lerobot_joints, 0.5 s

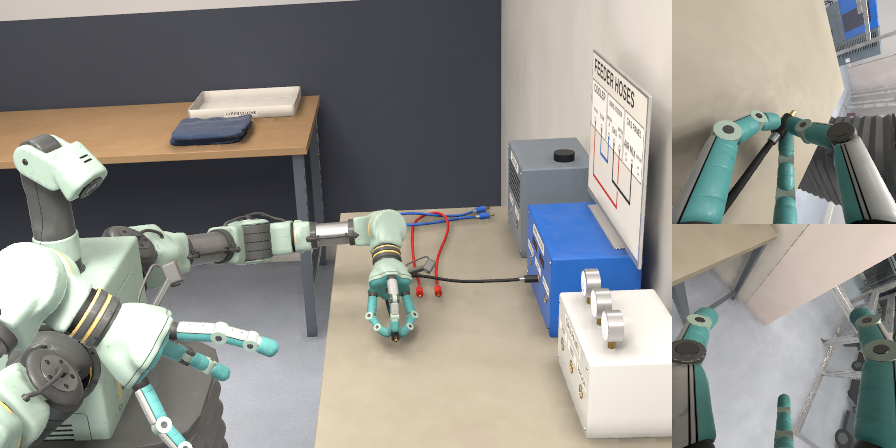R joints 40 103 18 140 -103 97 -88, 324 -350 350, 78 7 -62, 27 -93 23, 142, tips 0 -82 147, 71 41 147, -71 41 147. L joints 55 61 -48 67 -87 107 -116, 508 357 45, 6 -83 -55, 11 -55 83, 10, tips 0 11 144, 14 -5 145, -13 -4 145. Torso joints 296. Base. Camera 517 -1215 880, -6 93 -36, 100 4 -6
{"right_j1.pos": 40.0, "right_j2.pos": 103.4, "right_j3.pos": 18.5, "right_j4.pos": 139.6, "right_j5.pos": -103.4, "right_j6.pos": 97.2, "right_j7.pos": -87.9, "right_grip.pos": 100, "right_thumb_x.pos": 0.0, "right_thumb_y.pos": -81.8, "right_thumb_z.pos": 146.7, "right_index_x.pos": 70.7, "right_index_y.pos": 40.8, "right_index_z.pos": 146.7, "right_middle_x.pos": -70.7, "right_middle_y.pos": 40.8, "right_middle_z.pos": 146.7, "left_j1.pos": 55.1, "left_j2.pos": 60.6, "left_j3.pos": -48.4, "left_j4.pos": 67.0, "left_j5.pos": -87.0, "left_j6.pos": 107.2, "left_j7.pos": -115.8, "left_grip.pos": 7, "left_thumb_x.pos": 0.0, "left_thumb_y.pos": 10.9, "left_thumb_z.pos": 144.0, "left_index_x.pos": 14.0, "left_index_y.pos": -4.7, "left_index_z.pos": 145.0, "left_middle_x.pos": -12.8, "left_middle_y.pos": -4.2, "left_middle_z.pos": 144.9, "t1.pos": 296.3, "forward.pos": 0.0, "left.pos": 0.0, "turn_left.pos": 0.0}

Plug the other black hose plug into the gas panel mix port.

{"right_j1.pos": 39.9, "right_j2.pos": 103.5, "right_j3.pos": 18.5, "right_j4.pos": 139.5, "right_j5.pos": -103.3, "right_j6.pos": 97.1, "right_j7.pos": -87.9, "right_grip.pos": 100, "right_thumb_x.pos": 0.0, "right_thumb_y.pos": -81.8, "right_thumb_z.pos": 146.7, "right_index_x.pos": 70.7, "right_index_y.pos": 40.8, "right_index_z.pos": 146.8, "right_middle_x.pos": -70.7, "right_middle_y.pos": 40.8, "right_middle_z.pos": 146.8, "left_j1.pos": 43.8, "left_j2.pos": 58.4, "left_j3.pos": -36.0, "left_j4.pos": 80.4, "left_j5.pos": -80.0, "left_j6.pos": 77.2, "left_j7.pos": -76.1, "left_grip.pos": 0, "left_thumb_x.pos": 0.0, "left_thumb_y.pos": 8.8, "left_thumb_z.pos": 142.9, "left_index_x.pos": 2.0, "left_index_y.pos": -1.7, "left_index_z.pos": 140.0, "left_middle_x.pos": -0.8, "left_middle_y.pos": -1.2, "left_middle_z.pos": 139.8, "t1.pos": 295.7, "forward.pos": -0.1, "left.pos": 0.1, "turn_left.pos": 0.0}
